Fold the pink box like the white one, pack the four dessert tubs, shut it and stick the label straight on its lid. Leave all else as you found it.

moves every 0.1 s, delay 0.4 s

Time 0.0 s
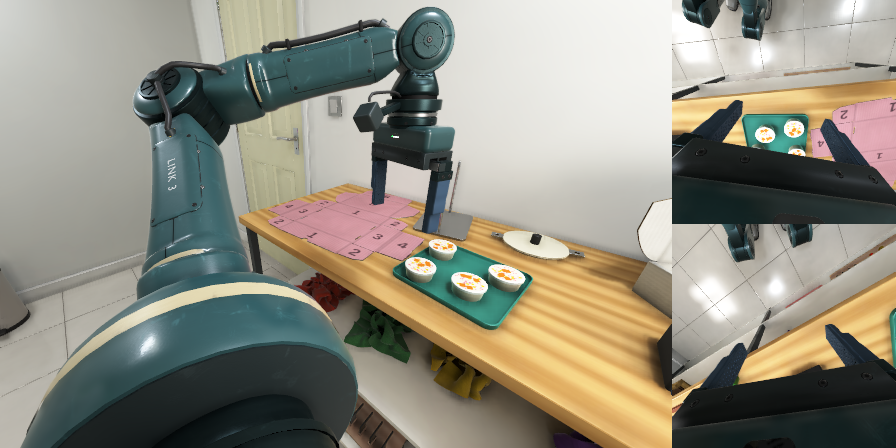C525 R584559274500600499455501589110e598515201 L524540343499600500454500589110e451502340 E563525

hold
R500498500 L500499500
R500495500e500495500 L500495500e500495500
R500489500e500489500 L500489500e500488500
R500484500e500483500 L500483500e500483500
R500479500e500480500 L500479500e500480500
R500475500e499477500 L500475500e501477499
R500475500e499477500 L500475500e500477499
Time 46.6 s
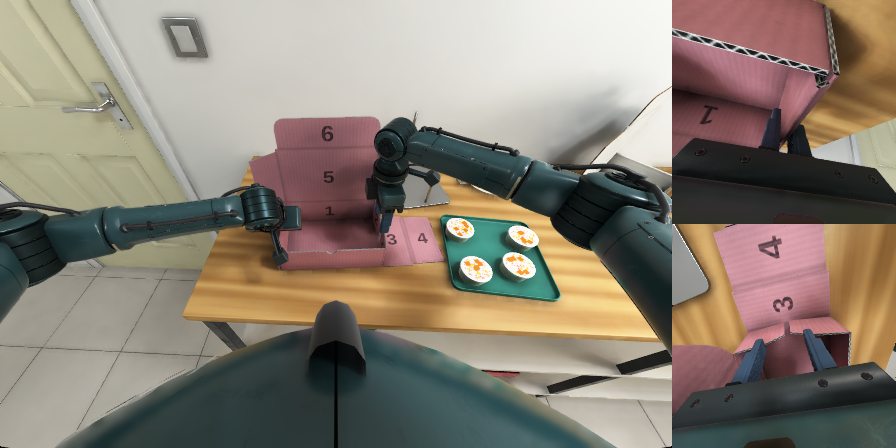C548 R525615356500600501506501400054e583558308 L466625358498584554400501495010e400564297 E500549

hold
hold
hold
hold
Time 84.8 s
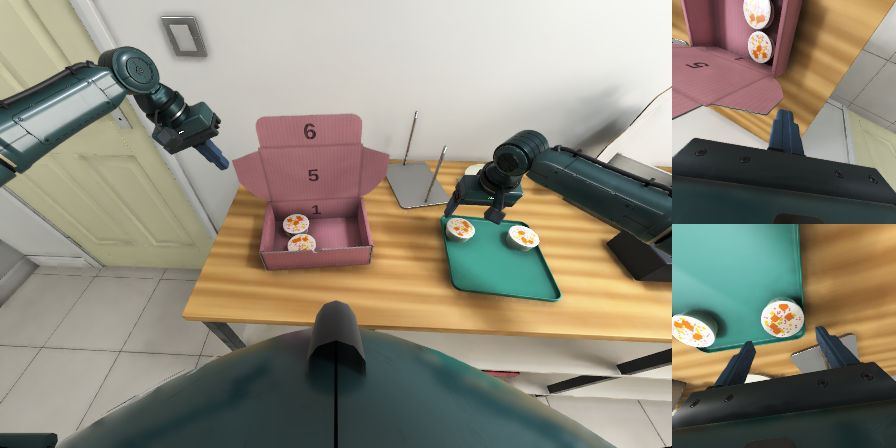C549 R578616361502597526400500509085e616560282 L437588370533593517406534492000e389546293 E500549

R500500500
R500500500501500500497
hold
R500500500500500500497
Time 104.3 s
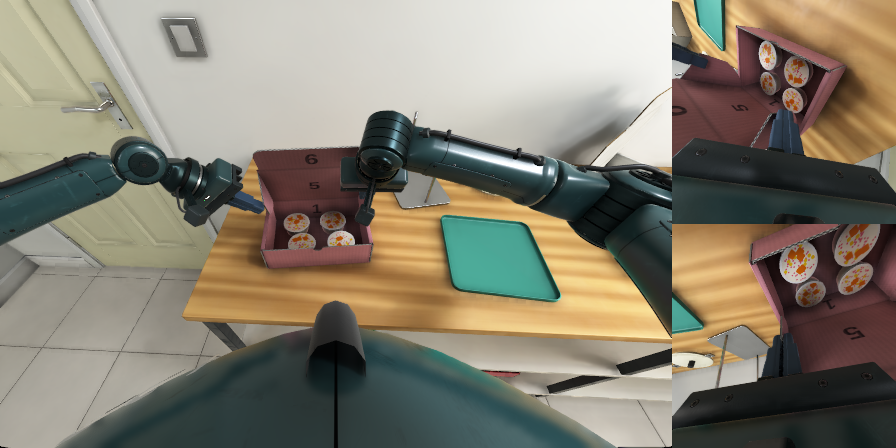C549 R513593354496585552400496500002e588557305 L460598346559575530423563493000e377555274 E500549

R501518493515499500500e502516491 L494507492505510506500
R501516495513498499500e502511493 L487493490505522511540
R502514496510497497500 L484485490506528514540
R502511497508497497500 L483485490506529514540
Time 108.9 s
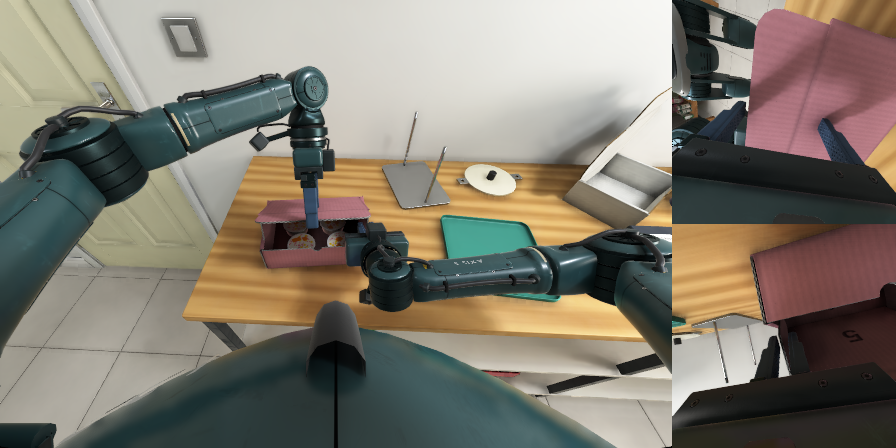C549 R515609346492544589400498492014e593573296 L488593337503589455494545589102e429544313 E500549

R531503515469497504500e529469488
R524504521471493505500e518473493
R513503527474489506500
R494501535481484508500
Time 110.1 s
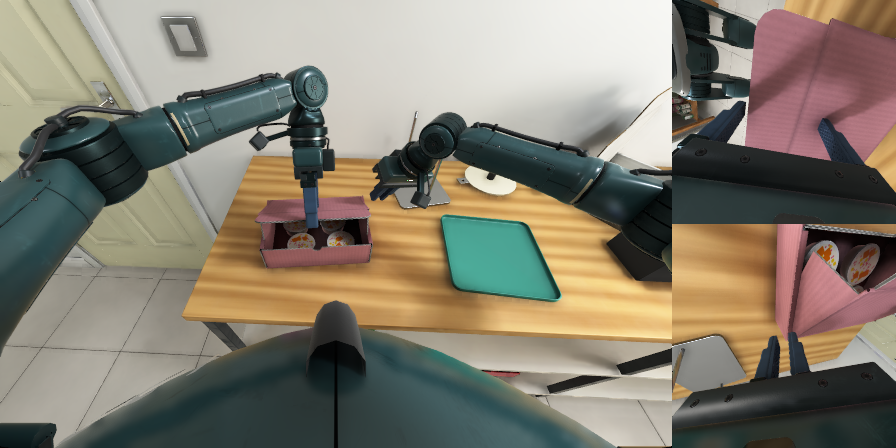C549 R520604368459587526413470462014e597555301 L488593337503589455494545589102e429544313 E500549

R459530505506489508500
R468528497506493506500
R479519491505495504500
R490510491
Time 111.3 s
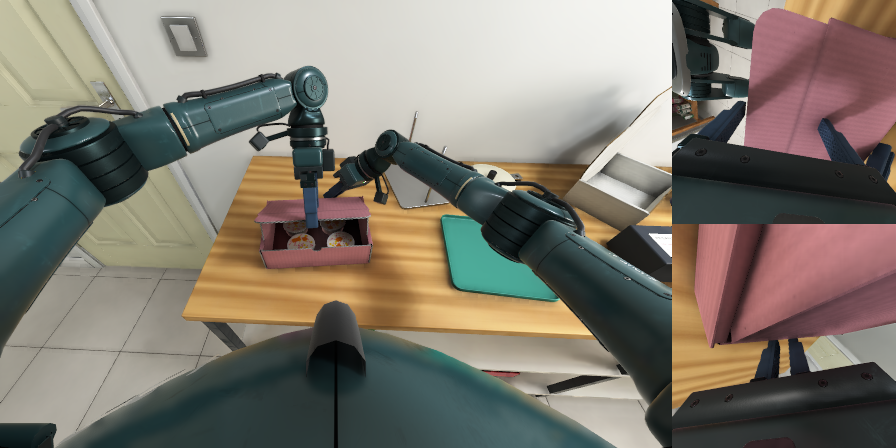C549 R492617380433574510443457430014e564567309 L488593337503589455494545589102e429544313 E500549

L500513504518499501500
L500512504520499501507
L499511505521499501500e483495496
R499502497499499500500 L499512507521499502500e485494496
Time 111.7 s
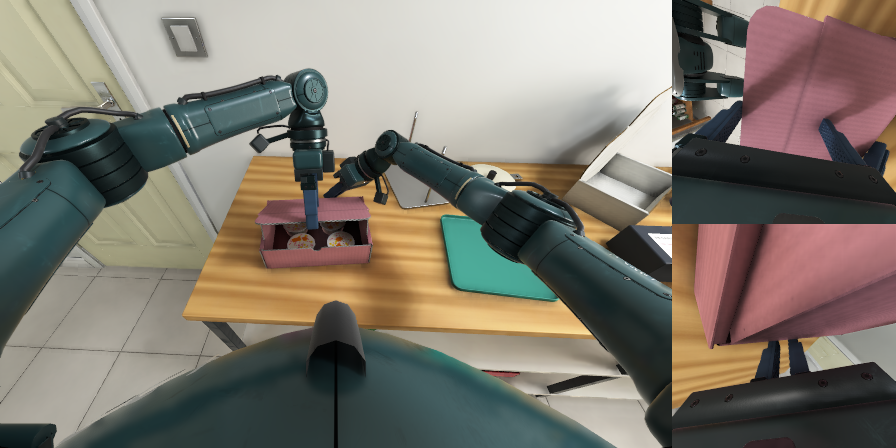C549 R492617381433574510443458430013e564567309 L488594338503591459494541591105e428544313 E500549

R498502496 L499513508522499501500e488494497
L499512511522499501500e490499497
L499510513523499501500e491500497
L499511513522499501500e494499498
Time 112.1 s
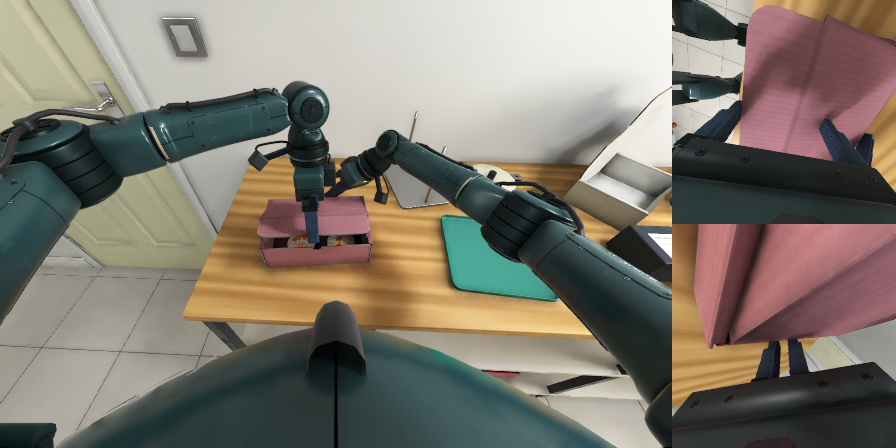C549 R493617381433574511442458430012e564567309 L488599337501598483494517598106e421544311 E500549

L499512512520499501490e498502499
L499512515514499501492
L499513519508499500500
L498514522500500500500
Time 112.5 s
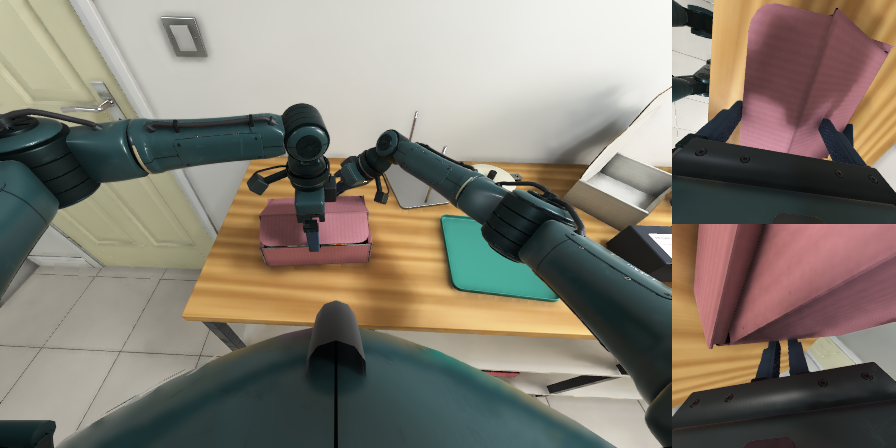C549 R493617381433574510443458430013e564567309 L487603339499599511494489599104e417543310 E500549

L498514523494500499500
L498512516488499499500
L499510508484499498500
L500509501483500498500
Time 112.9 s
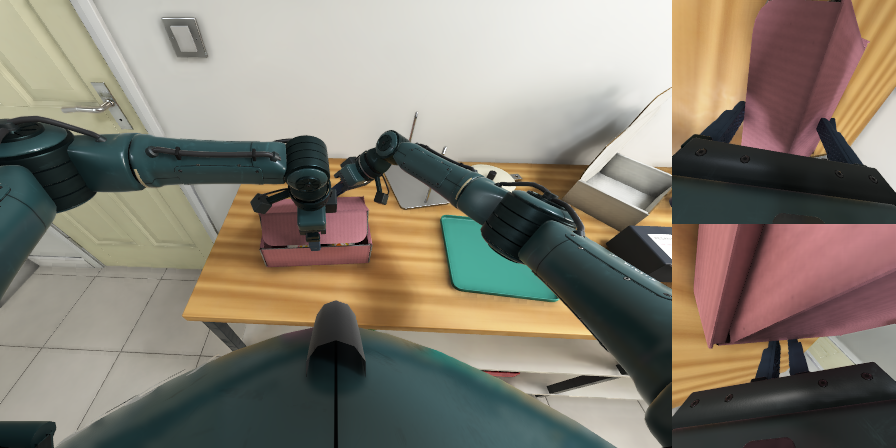C549 R493617381433574510443458430013e564567309 L487607344497595532493468594097e416544310 E500549

L500510497485500498500
L500511494486500499500
L500512493486500499504
L500511492486500499500
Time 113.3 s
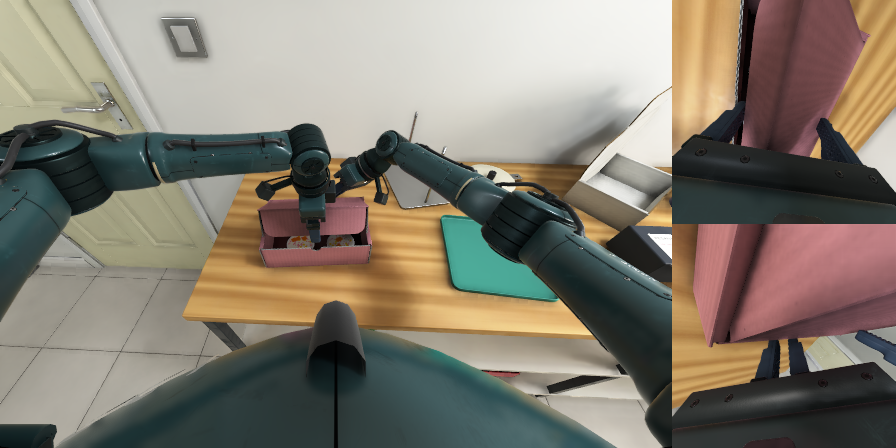C549 R493617381433573510443457430013e564567309 L487610351498598521493479598098e419546311 E500549

L500511492487500499510
L500513493488500499500
L500512496490500499500
L500508497493500499500
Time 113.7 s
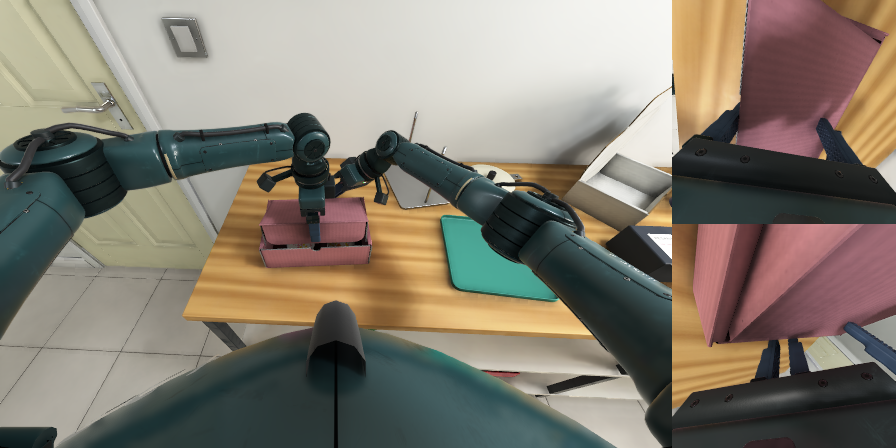C549 R493617381433573510443457430014e564567309 L487611350499600505493495600100e422547311 E500549

hold
hold
R507488501500499500520 L498498497
R516474502500499499500 L496489496e497492501
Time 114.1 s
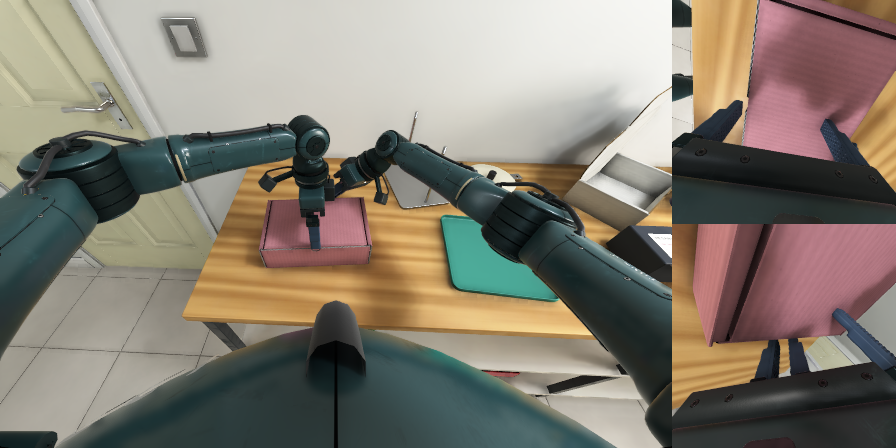C549 R492617380433573510443457430014e564567309 L487615348501600491493509599110e424550311 E500549

R529465498502499497500e535483500 L492480495498498500500e489487500
R538468490504497495500e546483495 L488474494499495500500
R546477483506496494500 L481476493500489500500
R548485478508495493500 L476482492501485499500
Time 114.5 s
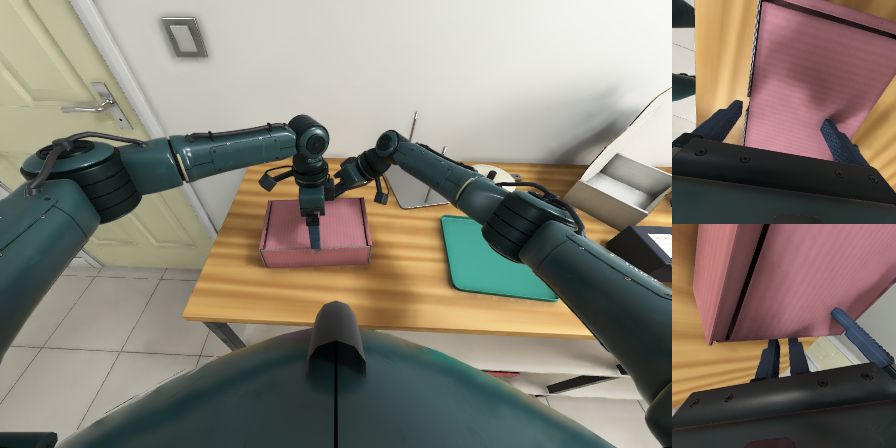C549 R493616380433573509443457430018e565567309 L487614347501599490493510599110e425550311 E500549

R549490475508495492500 L473489492501482499500
R550492476509494491500 L472494491501481500500
R551493479510493491500e542489474 L473497492502481500500
R553493483510493491500e539488472 L473497492502481500500
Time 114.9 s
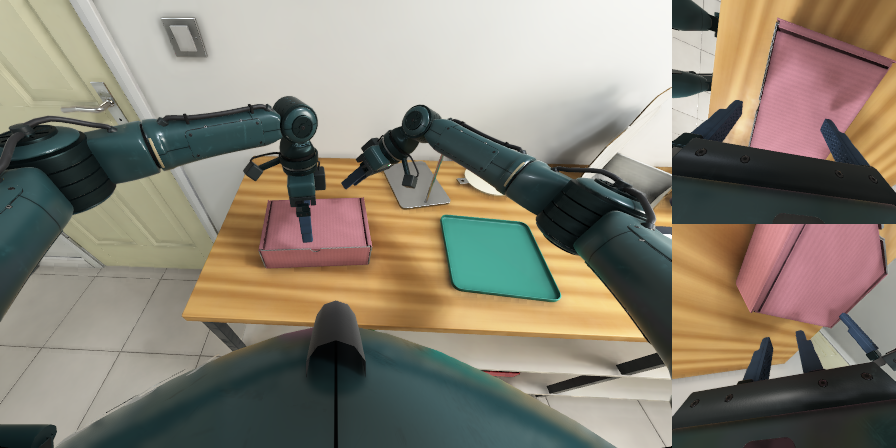C549 R508603377437577512443465425034e583560306 L481605345502599489485511598110e418545310 E500549

R554493487510494491500e534487473 L472497492501480499500
R554495490510494490500 L472497492501481499500
R556495494511493490500 L472498492501481500500
R557495496511493490500 L472497492502481500460
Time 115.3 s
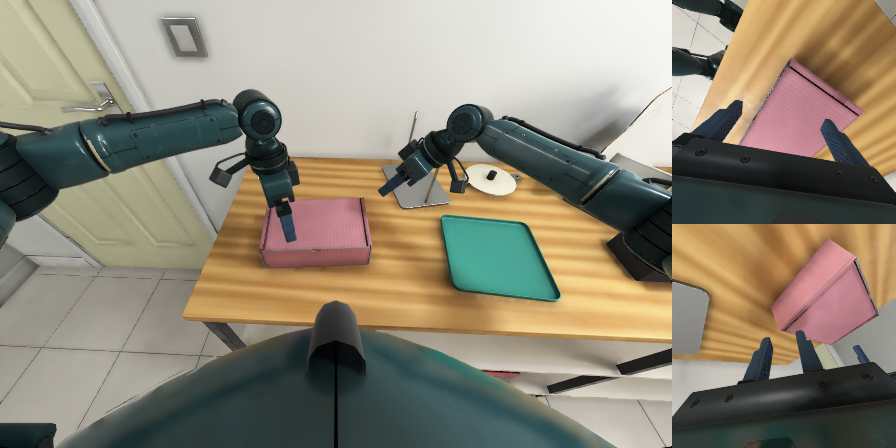C549 R530599367446582518446483417034e603557296 L470602341505600493459509591110e404543304 E500549

R557496497510493490500 L472497492502480500460e475495478
R556496498510493490500 L472497492502480499460e478496478
R556497500511494490500 L472497492501481499460e479498477
R557498501512494490500 L472497492501481500460e480495477
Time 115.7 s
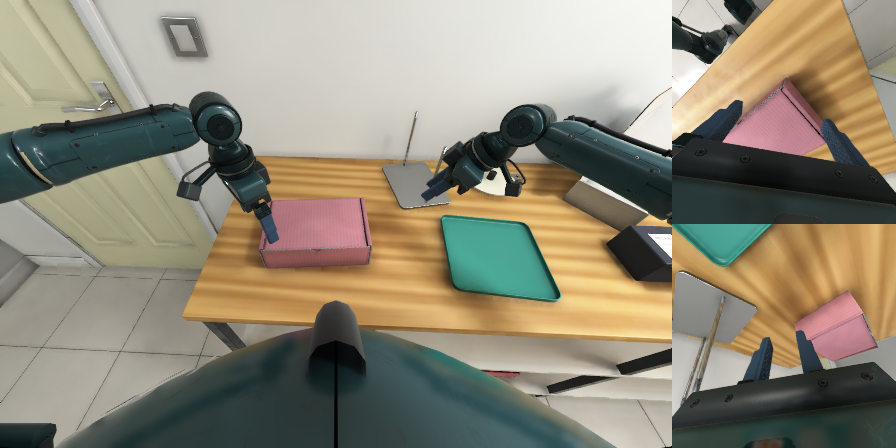C549 R553597363456585527453504412034e617552284 L458600338508600497435507576110e393543296 E500549

R557500501511493490500e512493475 L472498492501481500460e481497477
R557500502511493490500 L472496493502481500464
R556500502511493490500 L472497492502481500500
R556502502511493490500 L472498492502481499500
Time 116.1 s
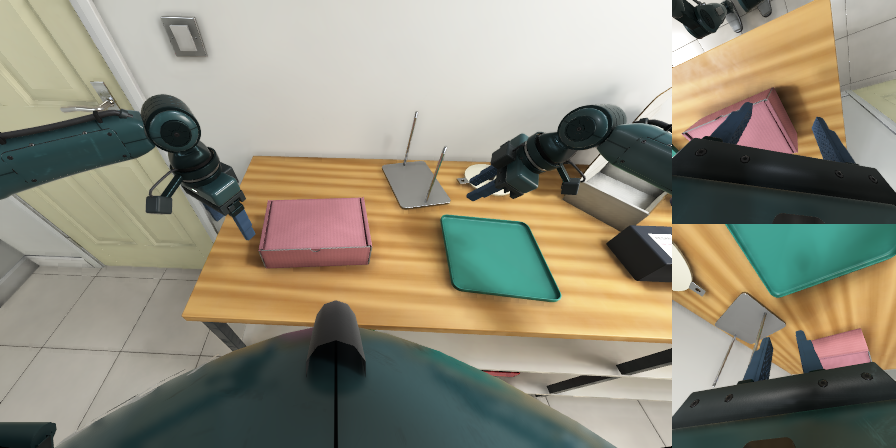C549 R577595362465586538464525410034e625549272 L446599334509600502416506554080e383542286 E500549

R557501503511494490500 L472497492501481499500
R556502503511494490500 L471496492501481500500
R555503504512493490500 L472497492502481500500
R555504504512493490500 L472497492502480500500
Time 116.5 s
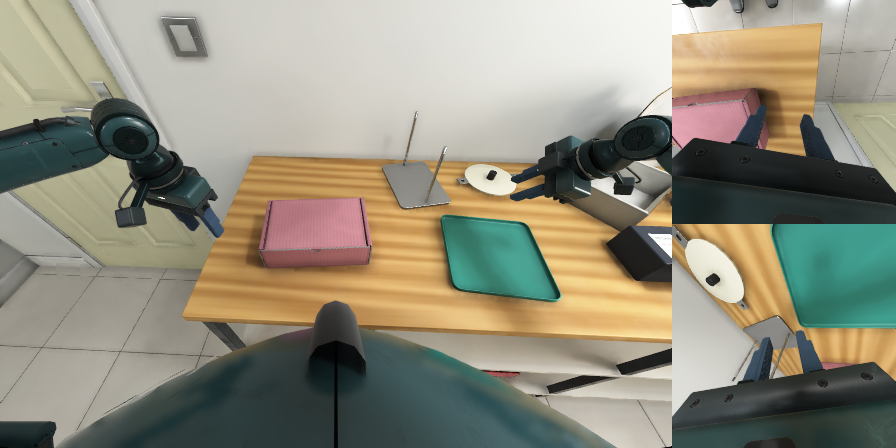C549 R601595363473583549478544413034e630546262 L435597331508599507404505528044e375540276 E500549

R555505503512493490500 L472497492501481499500
R553505503511493490500 L474497493501483499500
R546504503509494491500 L478498494501485500500
R535503502507495493500 L483498495501488500500
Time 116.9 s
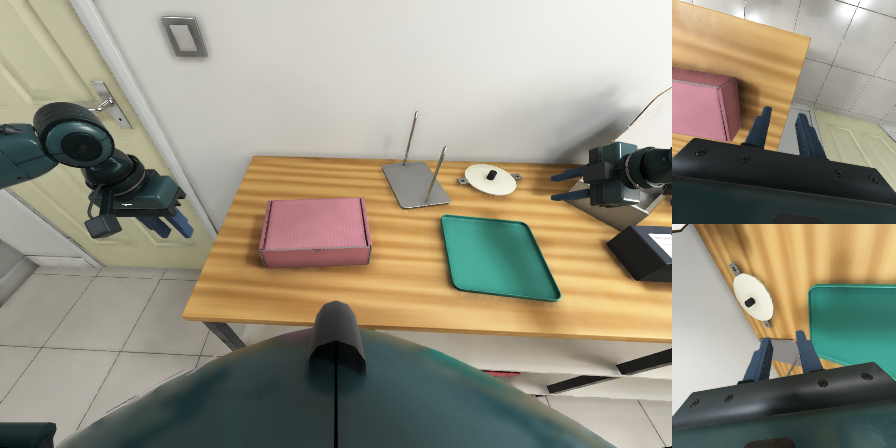C549 R625596365480577560493560421034e631546257 L423596327506599512400506501035e370540265 E500549

R520502501505498496500 L490499497
R507501500502499498500 L496500499500498500500
hold
hold
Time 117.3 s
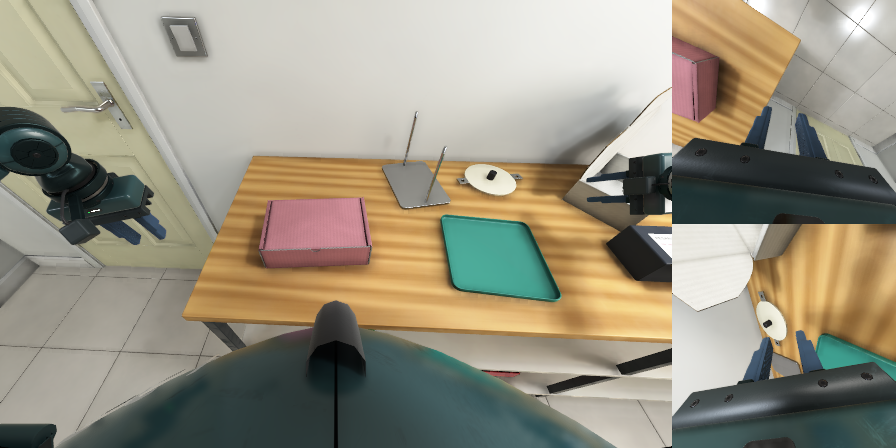C549 R647597366484569570509572431034e631549257 L412595324503599515403507475035e367539255 E500549

hold
hold
L501499500
hold
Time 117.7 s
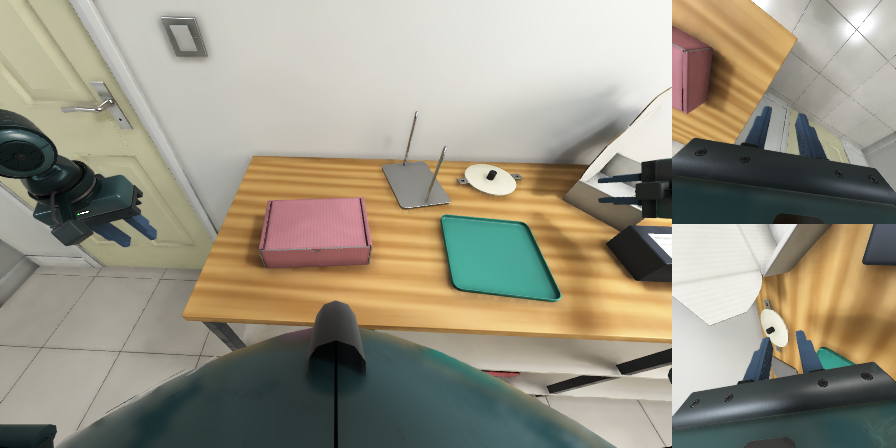C549 R653598366485567573513574434034e630550258 L409594323503599515405507469035e366539252 E500549

hold
hold
B499500495
B494499482
B488498463
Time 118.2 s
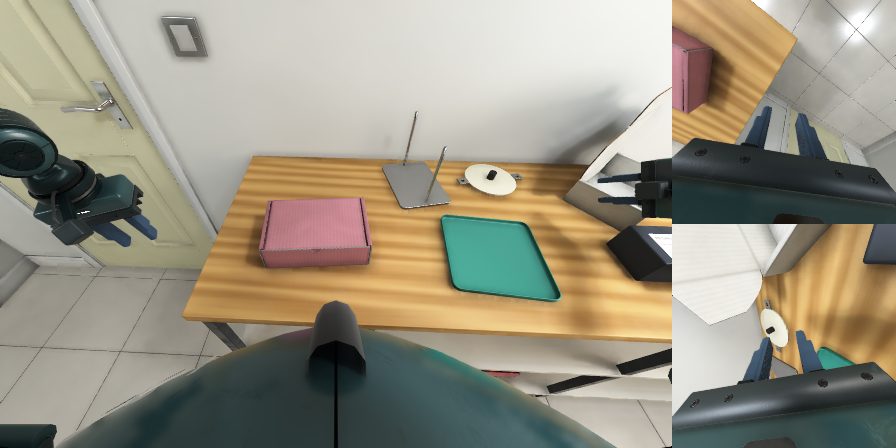C549 R653598366485567573513574434034e630550258 L409594323502599515405507469035e366539253 E500549

B483498448
B481498439
B482498440
B484498448
B489498464
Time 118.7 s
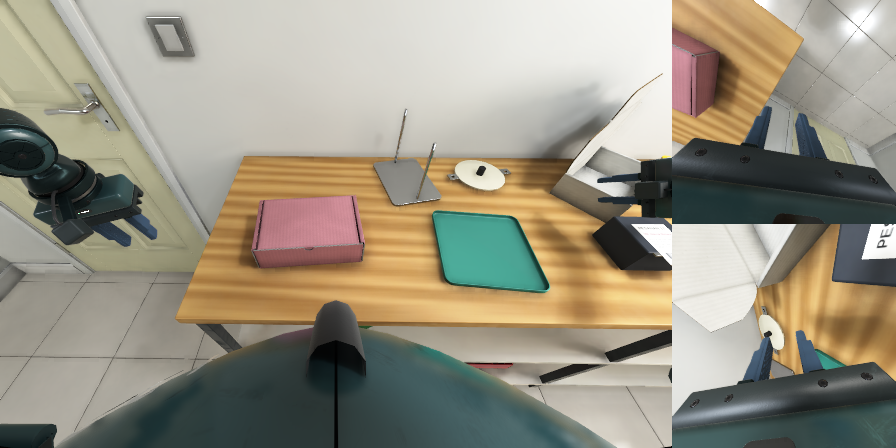C549 R653598366485567573513574434034e631550258 L409594323503599515405507470035e367539252 E500549

B495499483
hold
hold
hold
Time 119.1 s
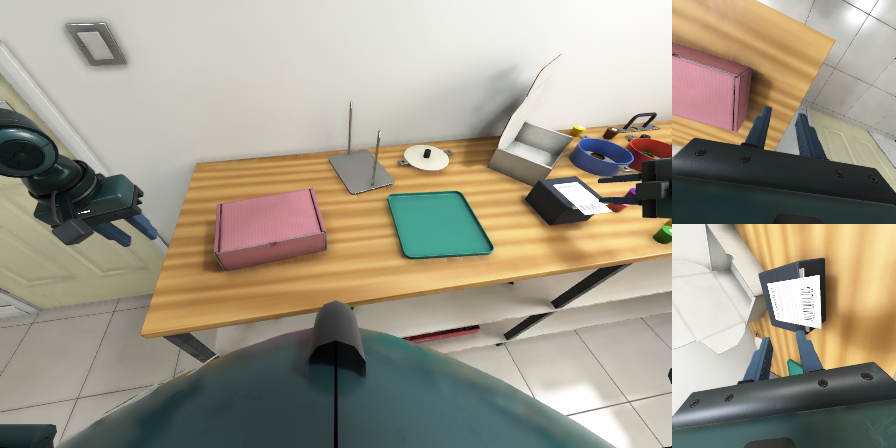C549 R653598366485567573513574434034e630550258 L409594323502599515405507470035e366539253 E500549

hold
R502512504503500501500
R502525509506500501500
R502533515507499501500
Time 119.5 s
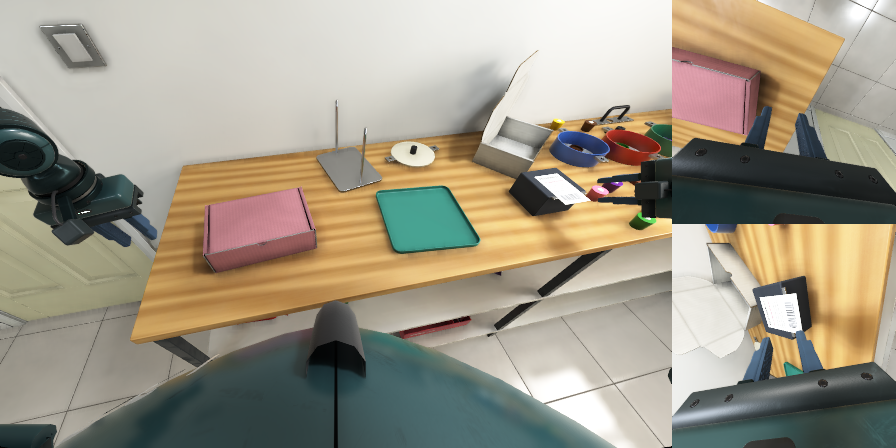C549 R652598366485567573513574434034e631550258 L409594323502599515405507470035e366539252 E500549

R502530520507499501500
R499521521504500501500
R497510519
R498502511
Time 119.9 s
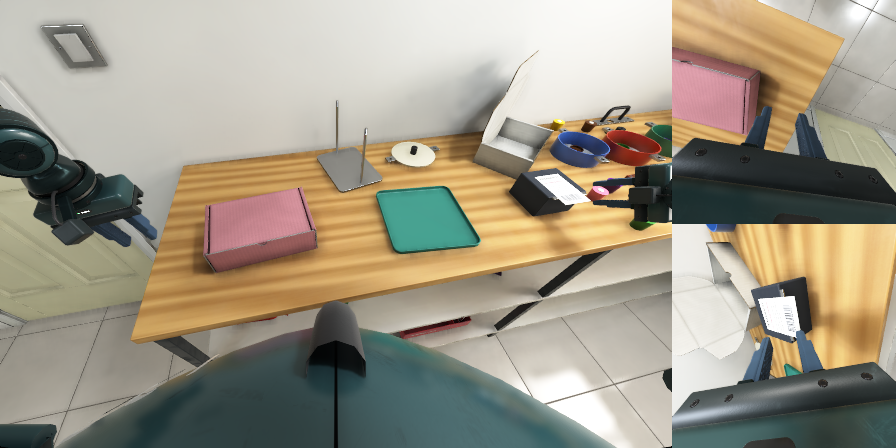C549 R653603368485564575513577438034e629553260 L409594323503599515405507470035e366539253 E500549

R499500504
hold
hold
R501495501501500500466
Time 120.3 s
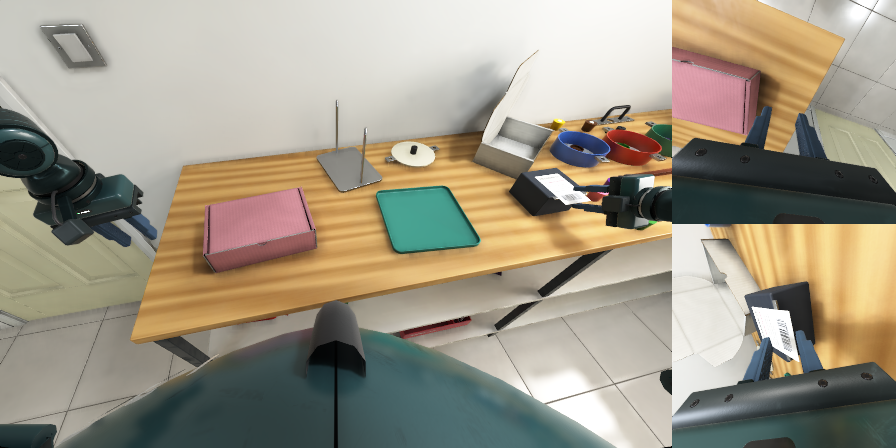C549 R653612376483559579512581442034e622562271 L409594323502599515405507470035e366539253 E500549

R503491500
R503492500501501500500
hold
hold
